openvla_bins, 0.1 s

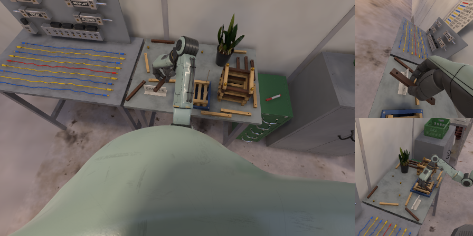R -68 -204 853, 4 46 89, -86 -45 26, 13, tips 21 43 148, 29 76 148, 5 75 147, -14 48 79. Base. Camera 878, 0 -44 -90

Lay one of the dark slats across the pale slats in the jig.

144 122 131 128 120 112 0 128 128 128 128 128 128 128 128 128 128 128 128 128 128 128
